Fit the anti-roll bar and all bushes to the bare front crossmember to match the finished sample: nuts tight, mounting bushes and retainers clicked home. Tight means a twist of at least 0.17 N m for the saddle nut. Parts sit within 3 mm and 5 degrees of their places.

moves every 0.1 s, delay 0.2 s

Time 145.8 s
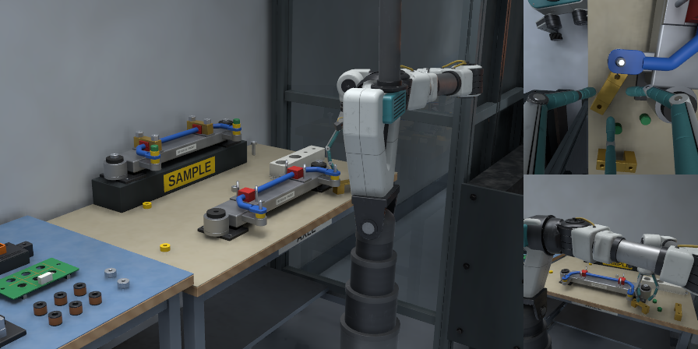C519 R567690824500600500452500588056t500466699i530518700m470517699e654610809

hold
hold
hold
R499498499
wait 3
R500499499
hold
R500500499
R500504499
R500509499500499500500
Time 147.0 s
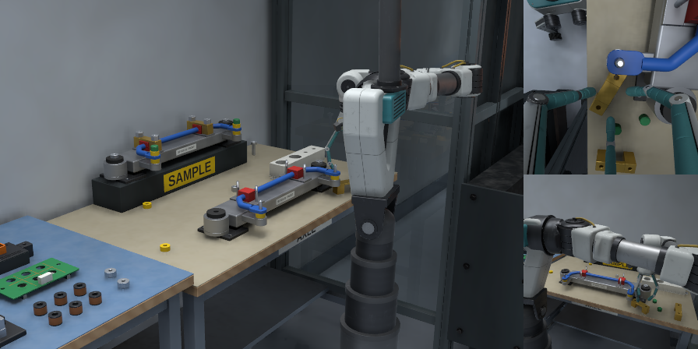C519 R566690824500600500452500588056t500466699i530518700m470517699e653610809

R500514499
R500517499
R501517499500499501500
R501514499e500502499
R501508499e501504498
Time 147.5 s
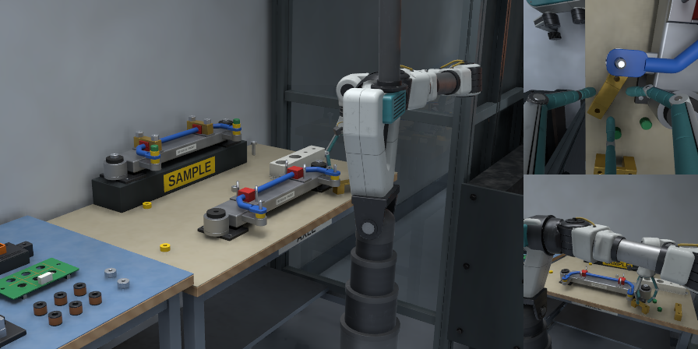C519 R566695825500600500451500587056t500466699i530518700m470517699e653610810

hold
R500500498500500500500
R500499498t500503500i497498500m502499500
Rt500505500i496497500m504498500
Rt500505500i496497500m504498500
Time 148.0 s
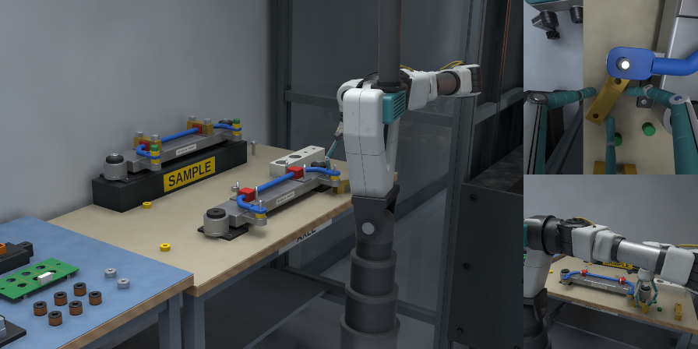C519 R566699825500600500451500587056t500466699i530518700m470517699e653611809

Rt500505500i495497500m504498500
R500499499t500505500i495498500m504498500
Rt500501500i495498500m504498500
Rt500499500i495498500m504497500
Ri500499500m504497500
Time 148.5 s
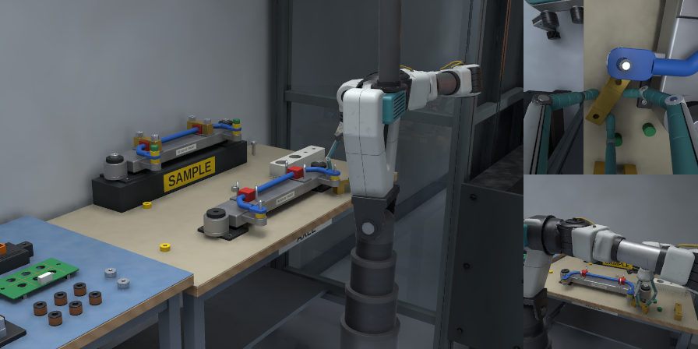C519 R566699824500600500451500587043t500472700i524514700m475514699e653610810

Rm504497500
Rt500502499i498498499m502499499
Rt500507499i491495498m507496498
Rt500511497i486492496m511493496
Ri489492496
Rt500512497i493492497m508492497
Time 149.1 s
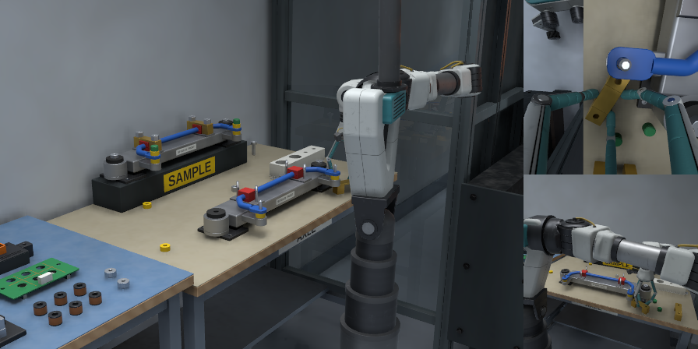C519 R566699825500600500451500587037t500472699i520512699m481512699e653610810

Ri496492499m506492498
Rt500511498m505491498
Ri496491498m504491498
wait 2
R506499499i498491498m504491498
R513499499
R518498499
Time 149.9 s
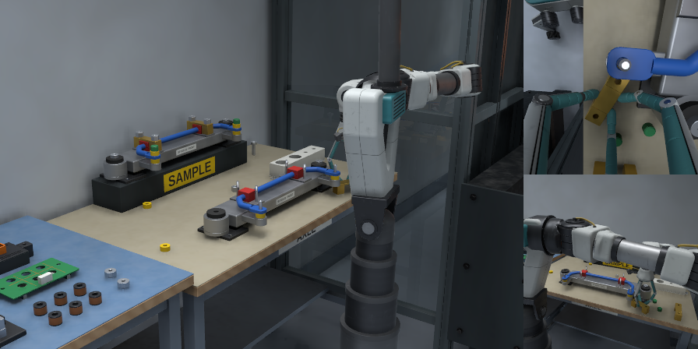C519 R566699825500600500451500587030t500472699i514511699m485510698e653610810

R519495499t500512497m502491498
R512485499
R506472499e508502490
R501454498i498491498m502491498e506502493
R500441499e503502496
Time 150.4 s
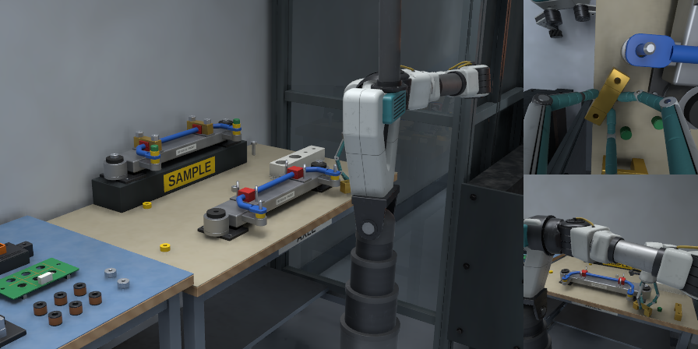C519 R572696825500600500451500587030t500472699i515510699m485510698e658610804

R499434499500501500500e500499500
R497436498500502499500t500512497i491494497m508495497e494498507
R489445496500507499500
R479456494500513499500
R467472491500521500500i494492497m504493498
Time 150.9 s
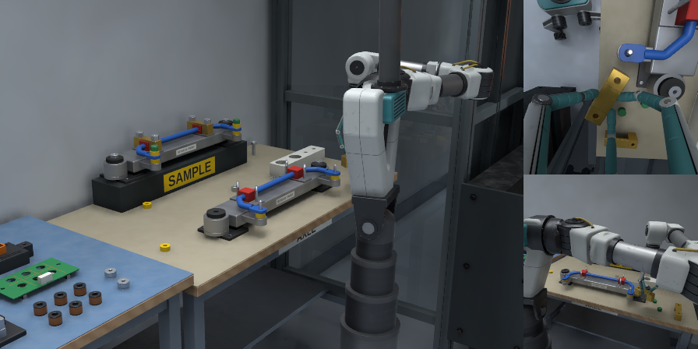C519 R572673825499600500452499588029t500472699i514510698m486510698e659610803

R458485490500527500500
R451494488499533500500i496491497m503492498
R446497487499536500500
R443498486500538500500
R442499485500538500500
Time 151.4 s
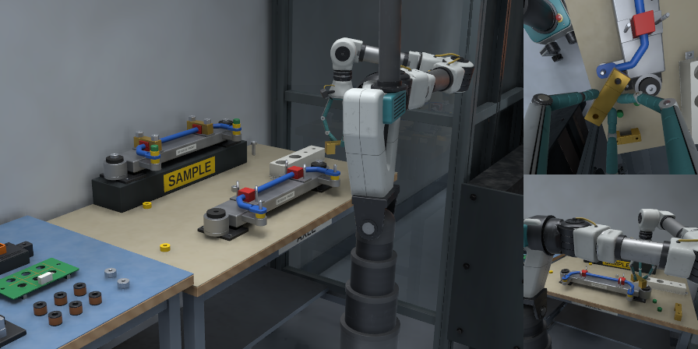C519 R557664821500600500485500599027t500472699i512511698m487510698e646607816

R443499485500538501500
R445499486500537501500i497491498m503492498
R453499488501532501500
R462500490501526500500
R475504492500518500500
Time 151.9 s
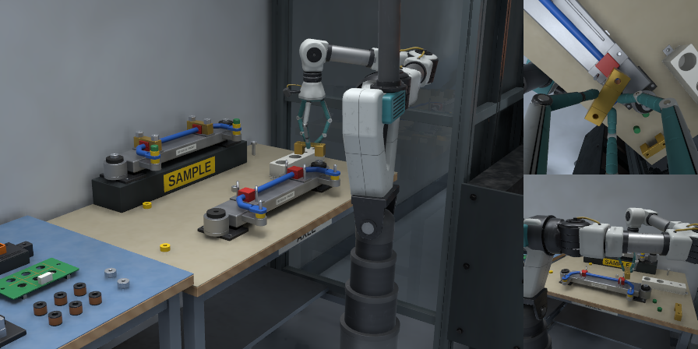C519 R534664815500600500538500593027t500472699i512510698m487510698e622604830

R486508495500511501500
R494508497i498490498m502492498
hold
hold
hold
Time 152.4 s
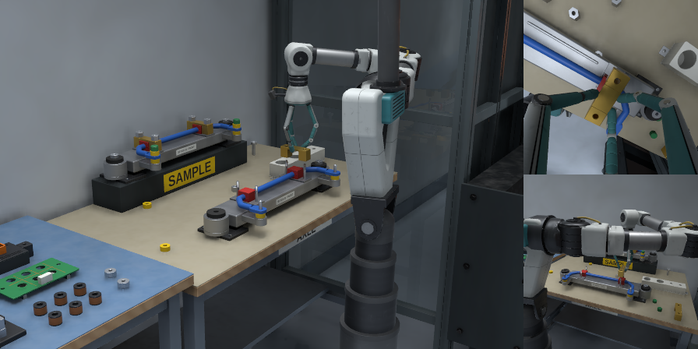C519 R525667813500600500557500582028t500472699i513510698m487510698e610604834

Ri493494497m505495498
hold
hold
R501498498
Ri495492498m505493498
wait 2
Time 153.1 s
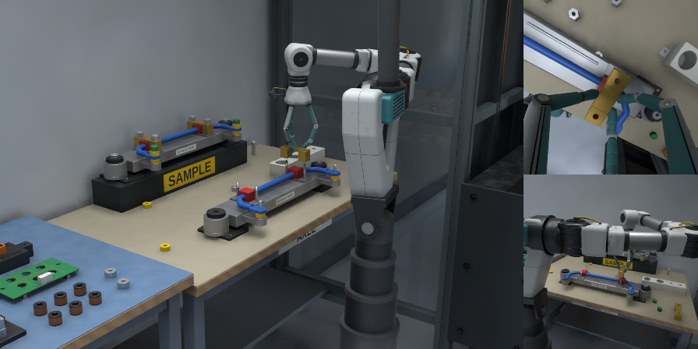C519 R524667813500600500557500582027t500472699i512511698m488511697e610604834

R501502498
R502506498
R502509498
R501510499
R501514499
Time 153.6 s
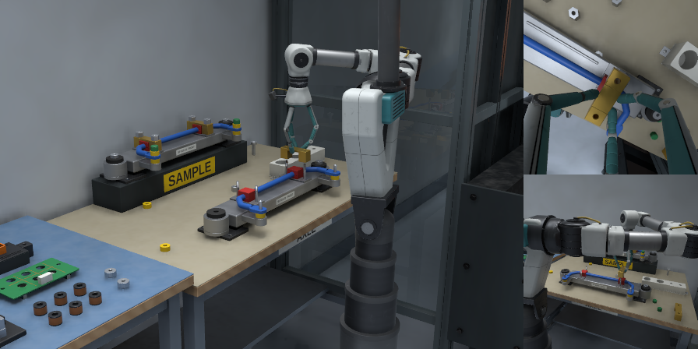C519 R525668813500600500557500582027t500472699i512511698m488510698e611604834

R500518499i496491498m504493498
R500523498
R501524498
R501521498
R501515498t500509498i495495498m503496499
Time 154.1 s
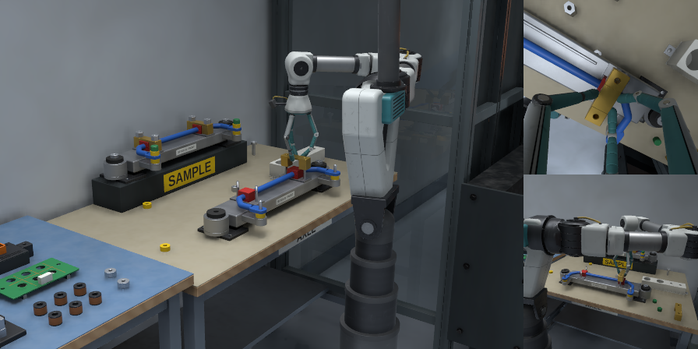C519 R525675813500600500557500582027t500472699i513510698m488510698e611605834

R500508499t500503499i498498499m501498499
Rt500499500i501500500m499500500
Rt500499500i502500500m499500500
Rt500498500i503501501m498501500
Rt500498500i504501501m497501500
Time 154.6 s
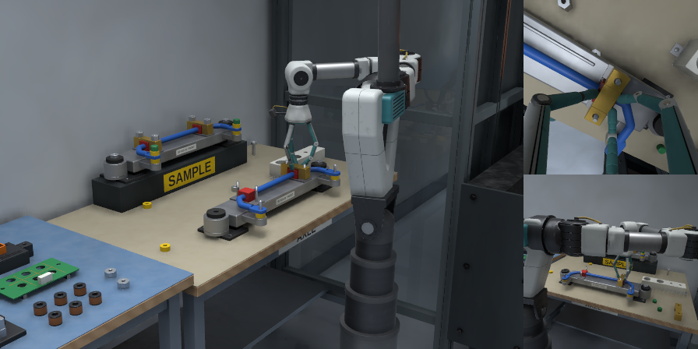C519 R525682813500600500557500582028t500471699i512511698m487511698e611606834

Rt500495500i510504501m491504501
Rt500493500i519508501m484507501
Rt500496500i522508502m486506502
Rt500499500i511504501m492503501
R501498498t500503500i501500501m498500501
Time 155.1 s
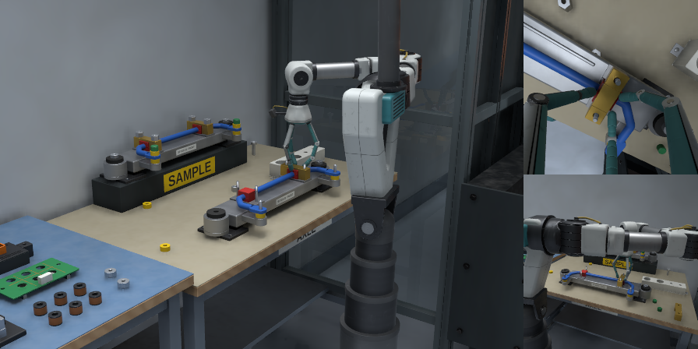C519 R525682813500600500557500582044t500465699i521514698m479515698e611606834

hold
hold
Ri499499500
hold
hold
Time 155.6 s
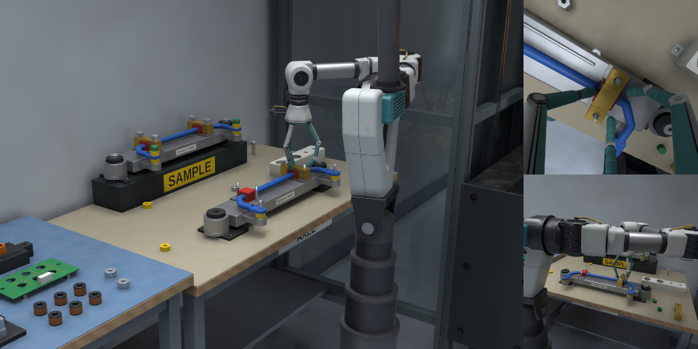C519 R525682813500600500557500582056t500466699i530517700m471517700e611606834

R500492499
R500485499
R501478499
R504476501m499500500
R510481506
R518488513
R531495523500501499500
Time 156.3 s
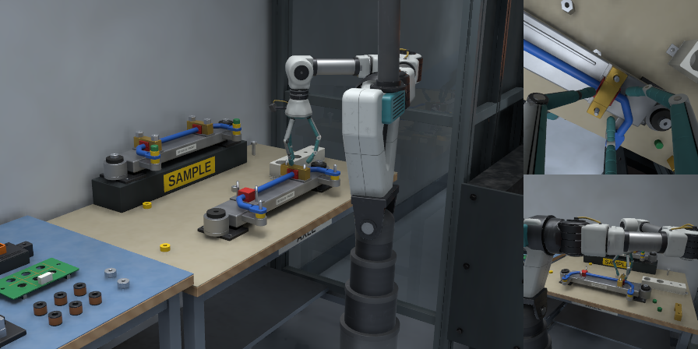C519 R525676813499600500557500582055t500466699i530517700m471517700e612605834

R542498531
R550499538e554502476
R553498541500501500500e555504472
R554498542500502500500e549506471
R554499542e545505471
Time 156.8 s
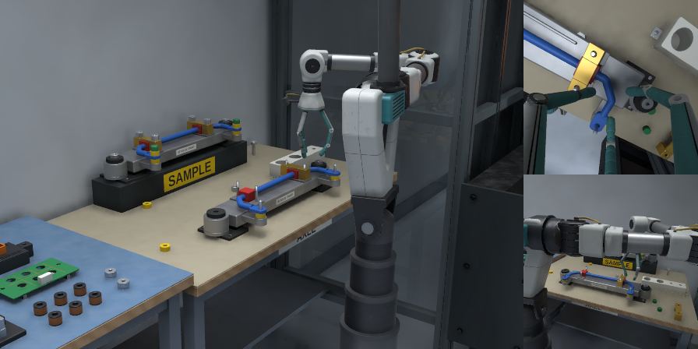C519 R538674824500600500557500582056t500466699i530517700m470517700e626604828

R554499541
R554499542501501500500
R554499542
R554499542501502500500
R553498541e521501480
